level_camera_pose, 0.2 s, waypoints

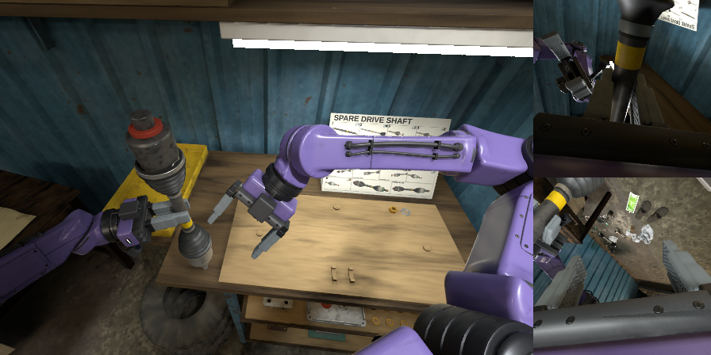R -57 393 244, -60 77 -23, 77 47 -42, 94. L -184 424 319, 97 -1 25, -25 -1 97, 25. Base. Head -23 45. Camera 714, 0 71 71, 100 0 0
R486598311440577477577547458094 L454606330597499525475499597025 B500500500 E500500

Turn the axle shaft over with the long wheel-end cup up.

R485615317435566462570532436094 L454606330597498525475500597015
